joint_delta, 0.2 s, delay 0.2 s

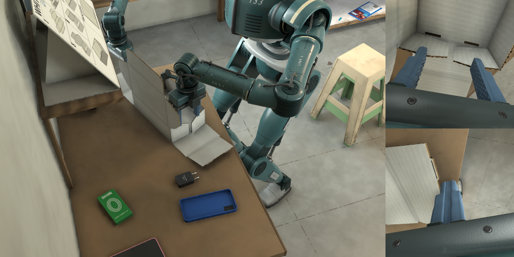R joints 78 57 -84 102 88 -83 45, 456 -256 25, -1 12 -99, 0 -99 -12, 0. L joints 85 35 -83 101 86 -94 -25, 462 124 82, 2 0 -100, -100 1 -2, 61. Torso joints 330. Base. Camera 1095 977 1184, -41 -54 -74, -78 63 -3

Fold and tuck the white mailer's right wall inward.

R460548577481664576403500 L488502491500493509498501 T499 B500500500
